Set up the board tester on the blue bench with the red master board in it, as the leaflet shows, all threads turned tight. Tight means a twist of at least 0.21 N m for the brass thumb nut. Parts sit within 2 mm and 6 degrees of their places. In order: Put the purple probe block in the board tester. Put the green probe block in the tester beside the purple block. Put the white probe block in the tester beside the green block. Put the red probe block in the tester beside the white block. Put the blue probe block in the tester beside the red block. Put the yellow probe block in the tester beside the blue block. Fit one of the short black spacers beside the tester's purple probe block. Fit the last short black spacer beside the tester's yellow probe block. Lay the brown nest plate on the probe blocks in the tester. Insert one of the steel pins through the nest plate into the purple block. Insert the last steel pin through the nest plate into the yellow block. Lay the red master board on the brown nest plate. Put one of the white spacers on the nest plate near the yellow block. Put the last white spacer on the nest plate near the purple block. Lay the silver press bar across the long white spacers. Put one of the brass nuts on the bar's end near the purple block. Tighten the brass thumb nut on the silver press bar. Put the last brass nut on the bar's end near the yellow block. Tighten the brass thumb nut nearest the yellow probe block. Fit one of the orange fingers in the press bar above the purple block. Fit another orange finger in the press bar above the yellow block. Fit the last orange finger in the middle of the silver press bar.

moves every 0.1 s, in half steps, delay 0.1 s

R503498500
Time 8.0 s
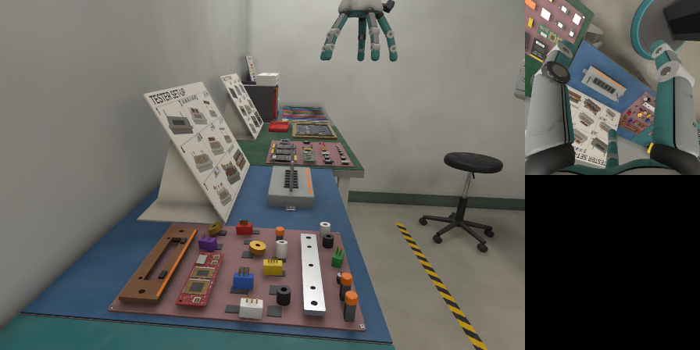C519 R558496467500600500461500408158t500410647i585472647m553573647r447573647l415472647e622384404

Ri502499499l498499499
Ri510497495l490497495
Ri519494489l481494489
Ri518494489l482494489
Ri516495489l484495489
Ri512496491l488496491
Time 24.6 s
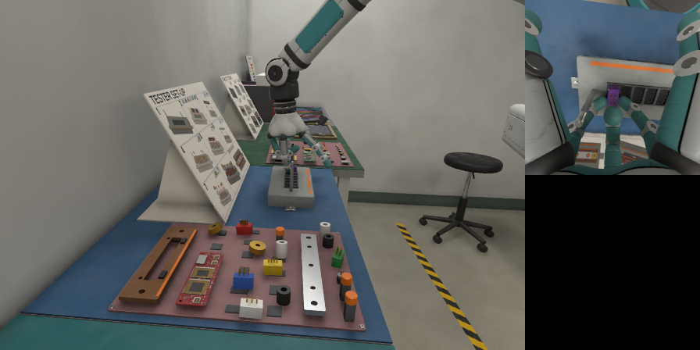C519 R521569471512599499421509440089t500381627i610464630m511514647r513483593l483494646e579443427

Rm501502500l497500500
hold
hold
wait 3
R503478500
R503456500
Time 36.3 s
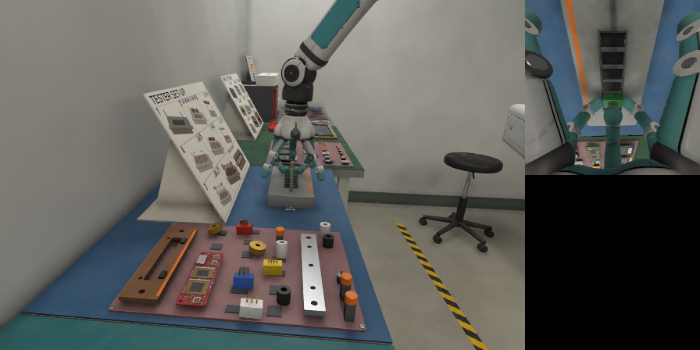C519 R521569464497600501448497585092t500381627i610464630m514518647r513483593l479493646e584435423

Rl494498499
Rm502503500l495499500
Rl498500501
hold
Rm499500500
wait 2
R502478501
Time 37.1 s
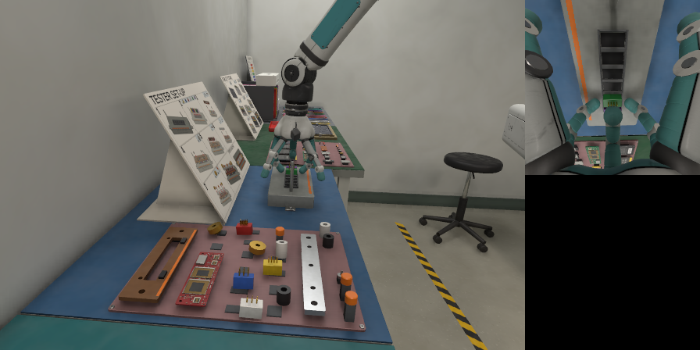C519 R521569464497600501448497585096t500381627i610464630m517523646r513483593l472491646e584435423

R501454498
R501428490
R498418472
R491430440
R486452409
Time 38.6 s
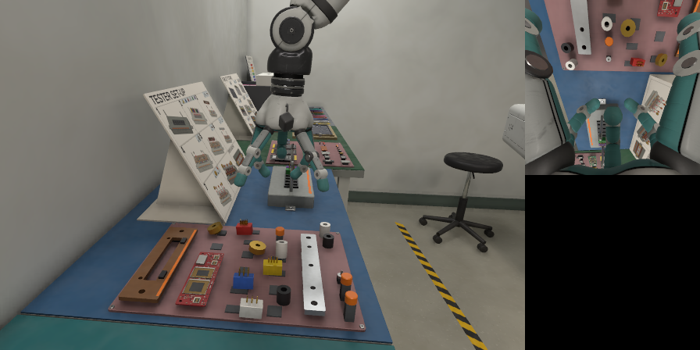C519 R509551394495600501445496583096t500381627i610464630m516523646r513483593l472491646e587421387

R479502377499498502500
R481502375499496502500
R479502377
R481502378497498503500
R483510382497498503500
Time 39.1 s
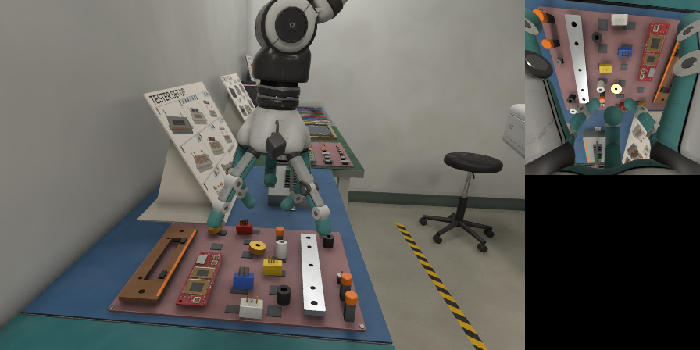C519 R503552364494600501443495582096t500381627i610464630m516523646r513483593l472491646e584424376

R482522392
R487546420499498502500
R492562448
R498558475
R501542493
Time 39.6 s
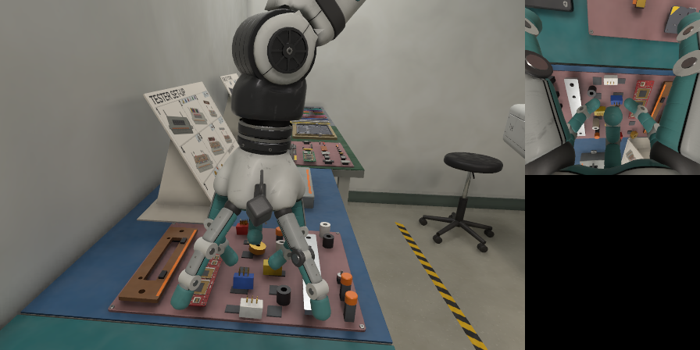C519 R499564338493600501442495581096t500381627i610464630m516523646r513483593l472491646e576435363

R503520500
hold
hold
R502498501
R502502501
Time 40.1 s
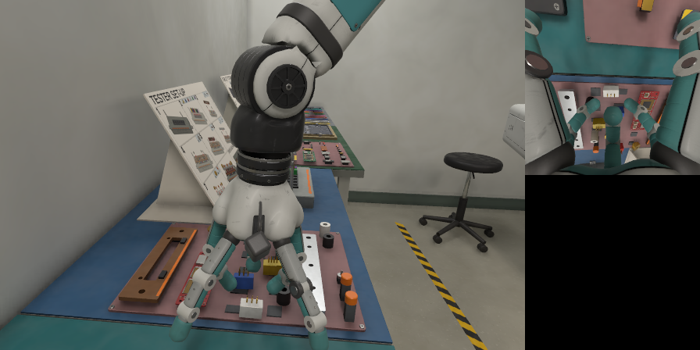C519 R499568337492600500442495581096t500381627i610464630m516523646r513483593l472491646e575437362

R503514503
R503528503502500501500
R503536503
R503532500
R503518500
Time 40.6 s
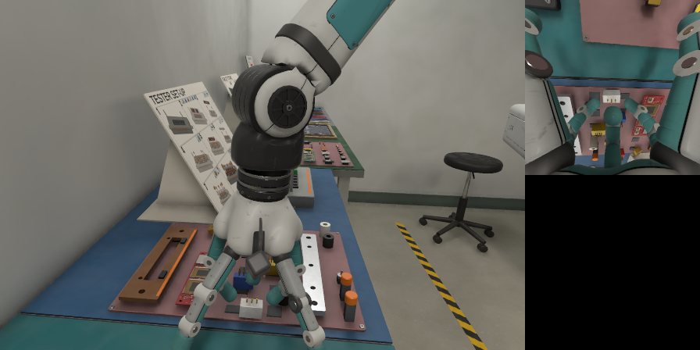C519 R498574337492600501442494581096t500381627i610464630m516523646r513483593l472491646e573440361

hold
Rl501500501
hold
Rm497495500l506502501
hold
Rm497496500l506502501
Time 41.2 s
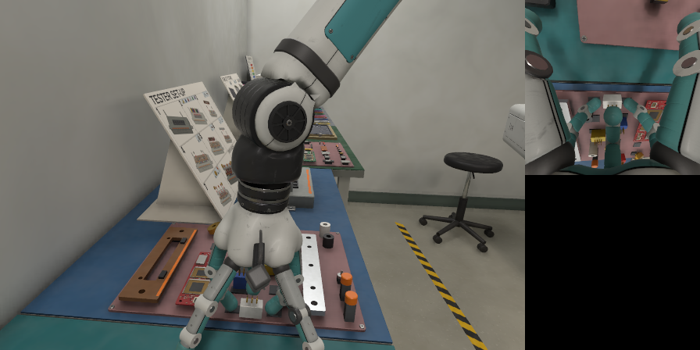C519 R499576337492600501442494581093t500381627i610464630m515520646r513483593l476492647e572441361

Rl506503500
Rl507503499
Rm498499500l506503497
Rm497498499l503502497
Rm496497499l499501498
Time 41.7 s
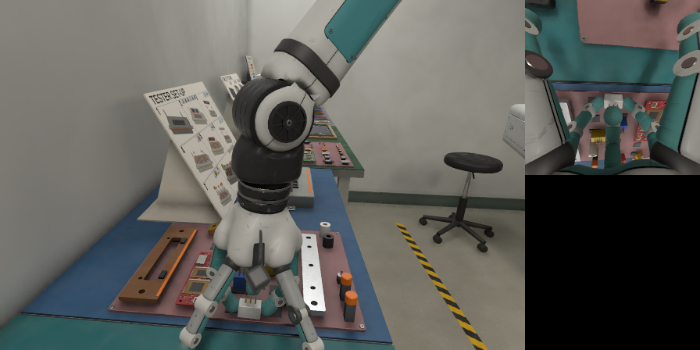C519 R499576337492600501442494581093t500381627i610464630m515520647r513483593l481494647e572441361

Rm494495498l495500499
Rm494494497l495500499
Rm495495497
hold
hold
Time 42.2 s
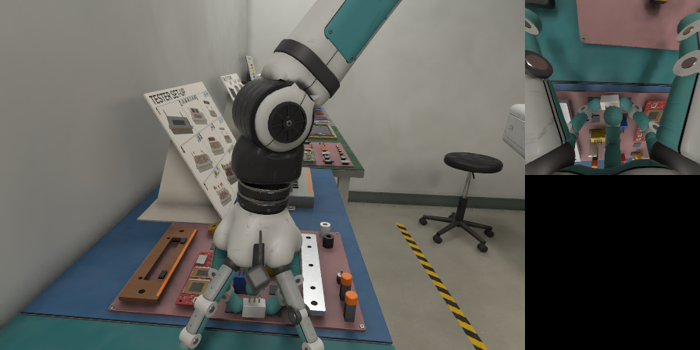C519 R498576337492600501442494581089t500381627i610464630m510515646r513483593l473492646e572441361

R503478503
R503456503
R503432503
R505422510
R508422536
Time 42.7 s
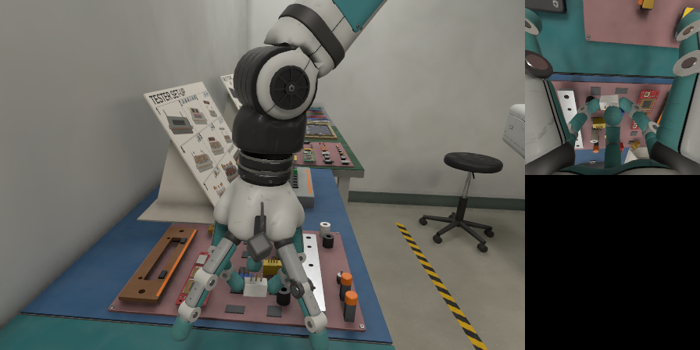C519 R499564338491600501442494581089t500381627i610464630m510515645r513483593l473492646e577434363

R514434567498502499500
R518456595
R523476612500502497500
R523488617501502496500
R522490619
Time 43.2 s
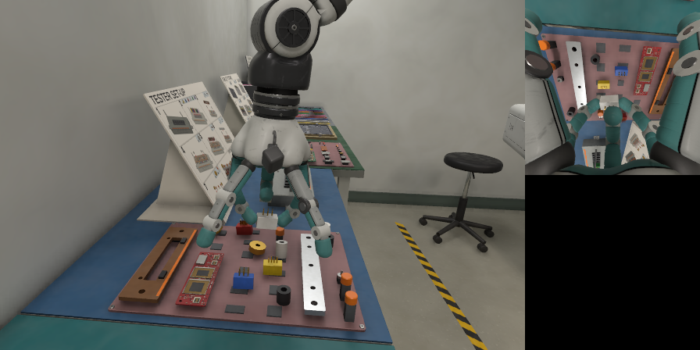C519 R503554363493600500443496582089t500381627i610464630m510515645r513483593l473492646e584424376

R523490620501502498500
R526488620500504497500
R526488620501504496500
R523490620
R523490620501502498500
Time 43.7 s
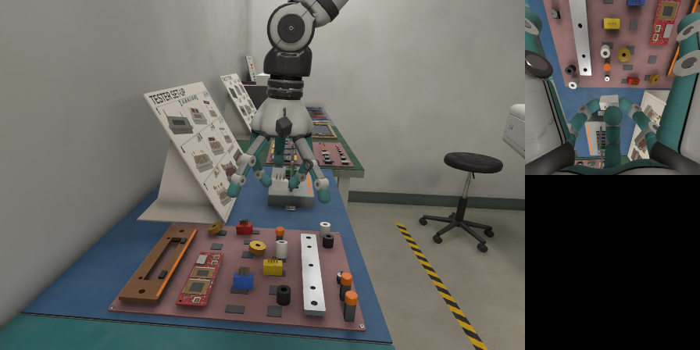C519 R509551392496600500445497583089t500381627i610464630m510515645r513483593l473492646e587421387

R523490620501502498500
R524490619501502496500
R524490619
R523490620501502498500
R523490620501504498500
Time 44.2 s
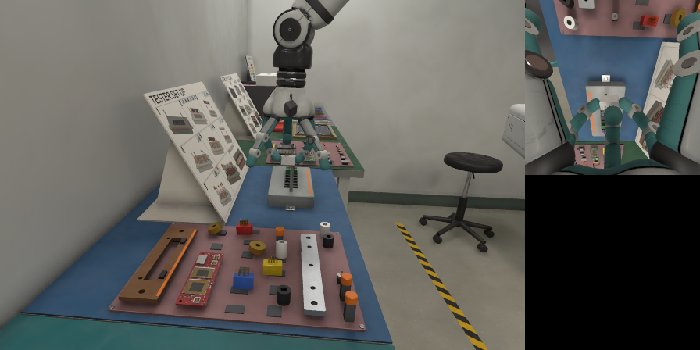C519 R515549428498600500446499584089t500381627i610464630m510515645r513483593l473492646e591420403

R523492617501504496500
R524500613
R521524598
R516546577
R509562545
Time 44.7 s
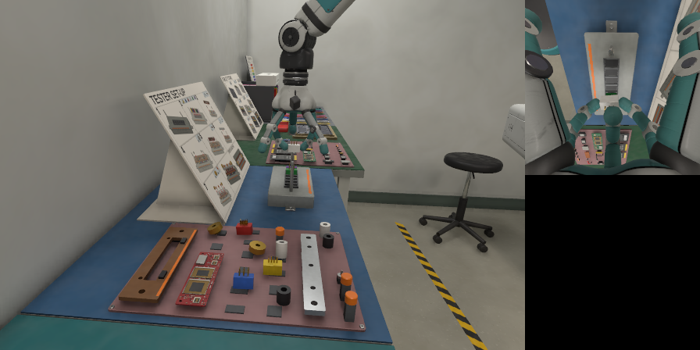C519 R520552454500600500448500585089t500381627i610464630m510515645r513483593l473492646e590424414

R504568520
R503556505
R503540500
R503520500
hold
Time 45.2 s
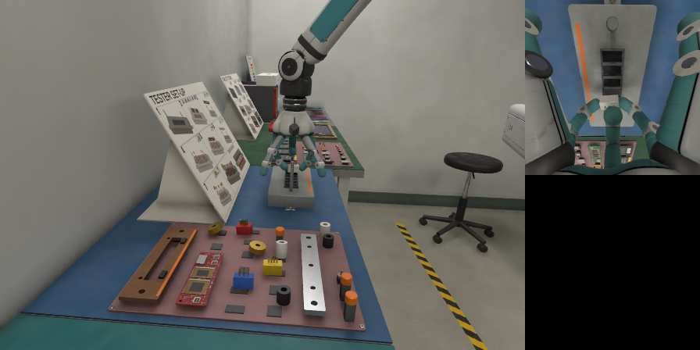C519 R521567458500600500448500585089t500381627i610464630m510515645r513483593l473492646e584433420

hold
hold
R498500499501506498500
R496502499501512496500
R496502499501514496500
R496500499501512498500
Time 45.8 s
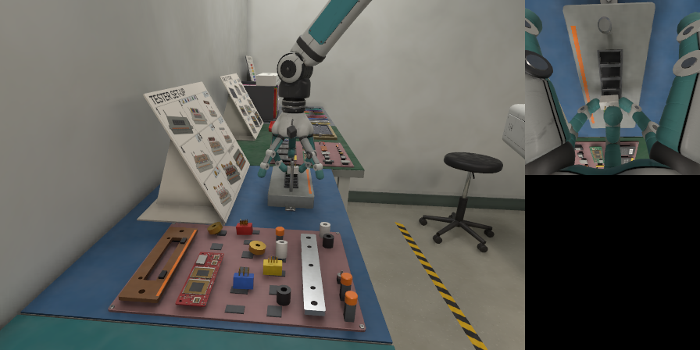C519 R520567458502600501453500588089t500381627i610464630m510515645r513483593l473492646e582434420

R498500499501508498500
hold
R502498501
hold
hold
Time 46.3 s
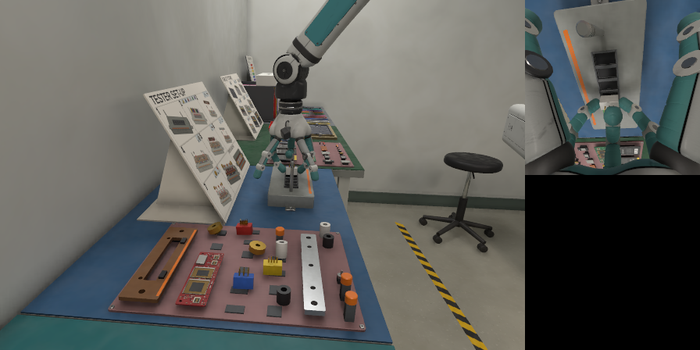C519 R519568458503600501457500590089t500381627i610464630m510515645r513483593l473492646e582435420

R503500500
hold
R501502498
R500504500
R502504501
R503502500
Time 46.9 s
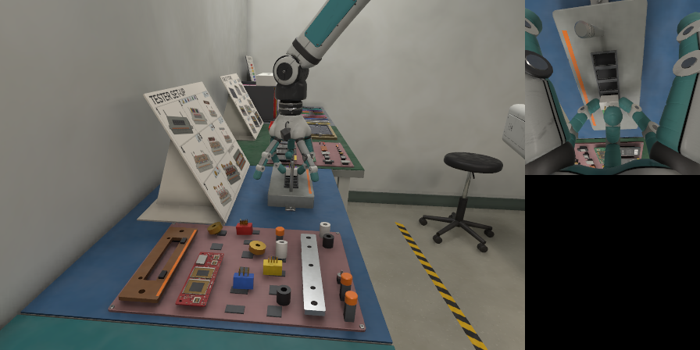C519 R519568458503600501457500590089t500381627i610464630m510515645r513483593l473492646e581435420

R503500500
R503500500
R502502501
hold
R503502500
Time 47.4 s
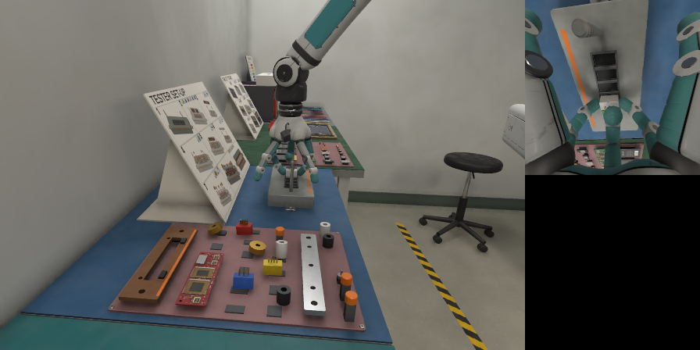C519 R519569458503600501457500590089t500381627i610464630m510515645r513483593l473492646e581436420

R503502500
hold
hold
Rm506506502l506500501
Rm508508503
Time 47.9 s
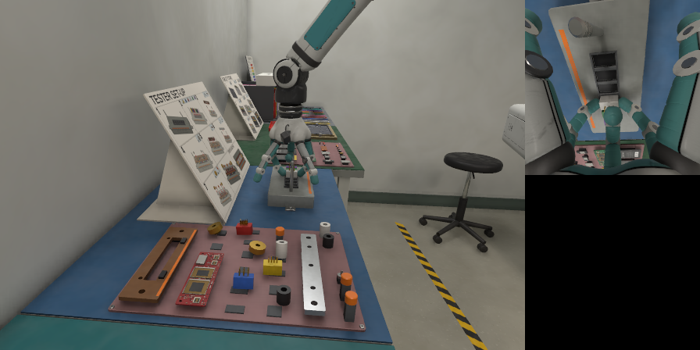C519 R519570458503600501457500590089t500381627i610464630m510515645r513483593l473492647e581436421

Rm504504499l505499500
Rm503505499l503499498
Rm503506499l498498499
Rm502505499l494498499
Rm501502499l494500499
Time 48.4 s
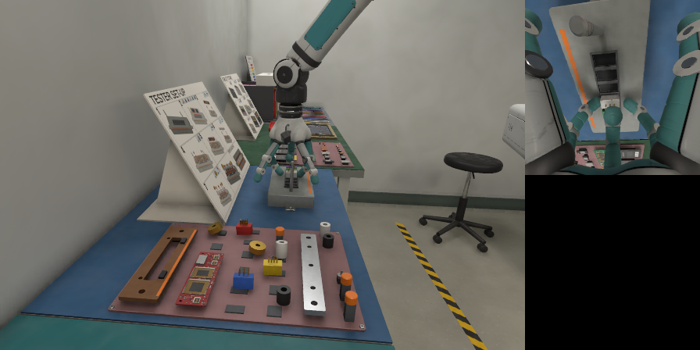C519 R520570458503600501457500590096t500381627i610464630m516522645r513483593l475490647e581436421

Rl497501499
Rm500499501l501501500
Rl502501500
Rm500499501l502501500
Rm499499501
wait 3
R503480500
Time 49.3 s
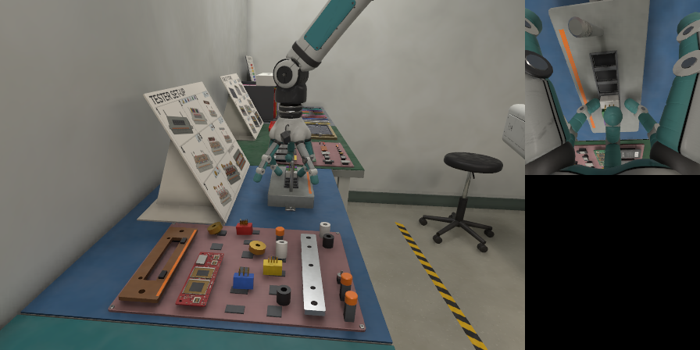C519 R519570458503600501457500590096t500381627i610464630m517523646r513483593l472491646e581436421

R501458498
R498434493
R494422482
R484426457494500500500
R473442430489500498500
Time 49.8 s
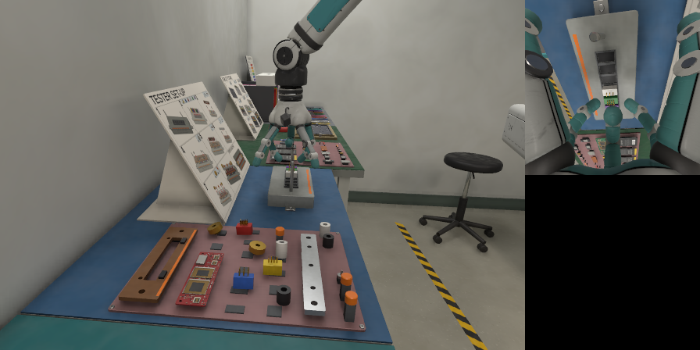C519 R519558456502600502457500590096t500381627i610464630m516523646r513483593l472491646e585429417

R462464409486500498500
R458484398483500498500
R457494394481500497500
R458496393480500499500
R458496393482500500500
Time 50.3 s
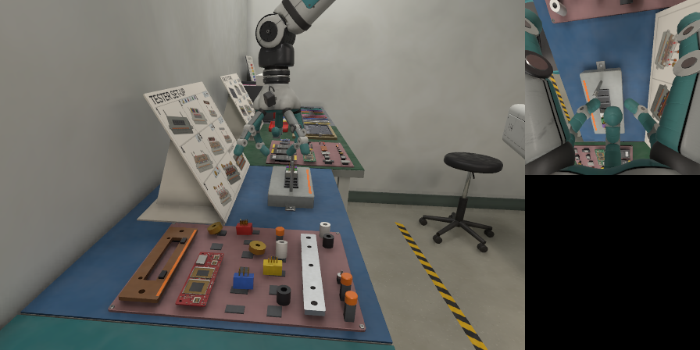C519 R508549432504599489457512589096t500381627i610464630m516523646r513483593l472491646e583428408

R458494393482500500500
R458498393482500500500
R460508399482500500500
R465530417484500500500
R476552439490500499500
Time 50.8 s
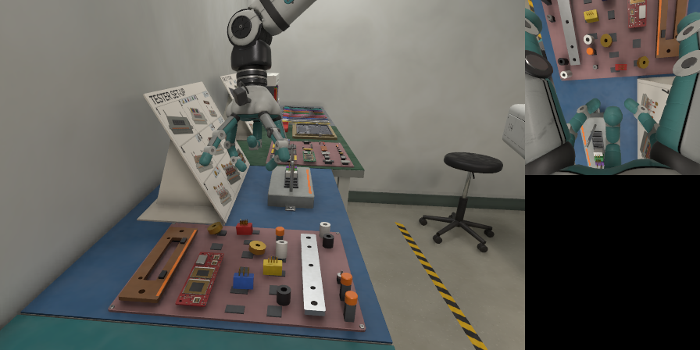C519 R496550400506596472457528586096t500381627i610464630m516523646r513483593l472491646e574434399

R486564464
R496566483
R501556496
R502538501
R503518503
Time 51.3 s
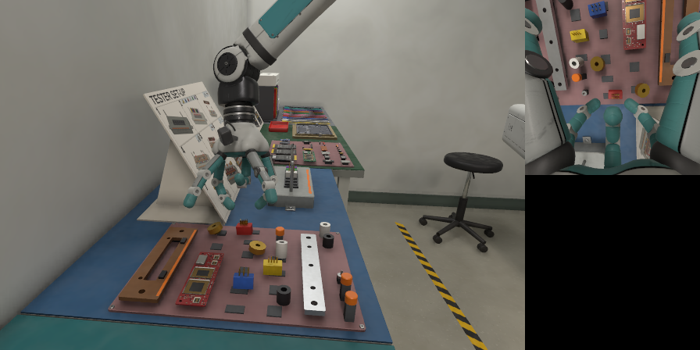C519 R493565393506595469457531585096t500381627i610464630m516523646r513483593l472491646e568442398

hold
hold
hold
R502514501
R502532501
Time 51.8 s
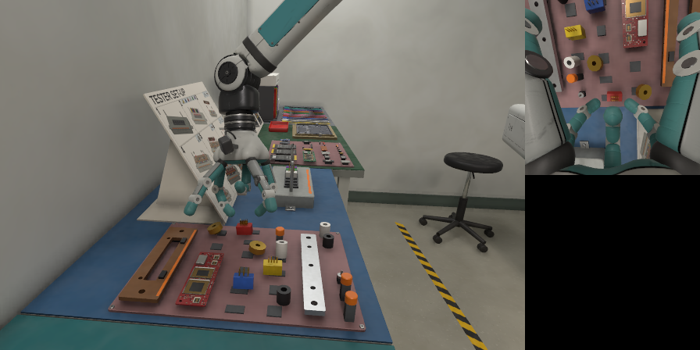C519 R493568393506595469457530585096t500381627i610464630m516523646r513483593l472491646e567444399

R502538501
R502532501
R504518501
R504504501
hold
